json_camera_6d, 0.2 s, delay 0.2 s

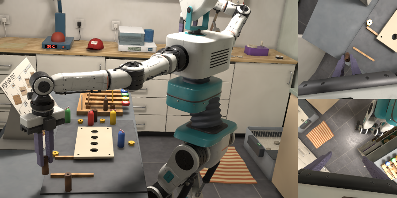R 227 -350 2092, -7 94 35, -63 23 -75, 128. L -333 196 1122, -6 94 34, 67 -22 71, 21. Base. Camera 693, 7 -94 -35
{"right": {"position": [0.227, -0.350, 2.092], "rotation": [0.778, 0.266, -0.570, -0.625, 0.230, -0.746], "gripper": 0.128}, "left": {"position": [-0.333, 0.196, 1.122], "rotation": [-0.743, -0.274, 0.610, 0.666, -0.216, 0.714], "gripper": 0.021}, "base": [0.000, 0.000, 0.000]}

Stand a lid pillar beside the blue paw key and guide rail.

{"right": {"position": [0.227, -0.350, 2.092], "rotation": [0.778, 0.266, -0.570, -0.625, 0.231, -0.746], "gripper": 0.128}, "left": {"position": [-0.334, 0.174, 1.163], "rotation": [-0.740, -0.278, 0.613, 0.669, -0.213, 0.712], "gripper": 0.000}, "base": [0.000, 0.000, 0.000]}
